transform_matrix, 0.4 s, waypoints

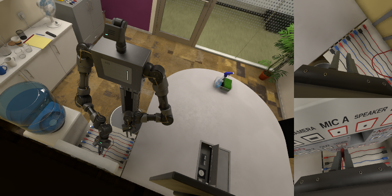R 592 46 982, 62 0 -79, 0 -100 0, 11. L 373 189 901, 42 21 -88, 60 -79 10, 21. Base. Camera 702 331 2128, -52 -8 -85, -33 94 11
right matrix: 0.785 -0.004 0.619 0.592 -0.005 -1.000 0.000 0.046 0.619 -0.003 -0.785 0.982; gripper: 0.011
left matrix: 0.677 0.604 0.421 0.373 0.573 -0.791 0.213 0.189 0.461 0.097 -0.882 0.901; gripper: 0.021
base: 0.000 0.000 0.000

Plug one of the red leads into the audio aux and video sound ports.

right matrix: 0.785 -0.003 0.620 0.608 -0.005 -1.000 0.001 0.046 0.620 -0.004 -0.785 0.981; gripper: 0.000
